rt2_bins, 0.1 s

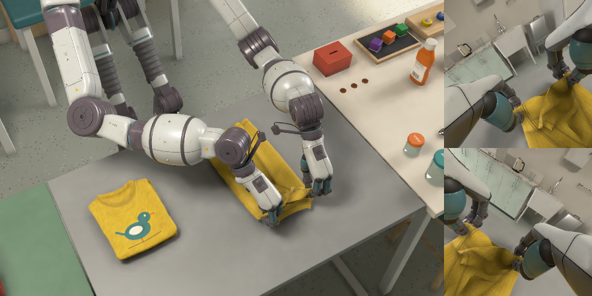R 949 -3 63, 2 6 -100, 100 7 3, 0, tips 23 53 151, 32 72 155, 7 70 153. L 947 161 61, 1 -5 -100, -100 7 -1, 0, tips 25 -52 151, 31 -75 155, 6 -70 153. Base. Camera 1600 -558 1432, -53 33 -78, 53 85 -1

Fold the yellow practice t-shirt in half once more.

0 122 128 135 128 123 130 255 128 128 128 128 127 128 128 128 128 122 128 134 127 123 129 255 128 128 128 128 128 128 128 128 128 128 128 128
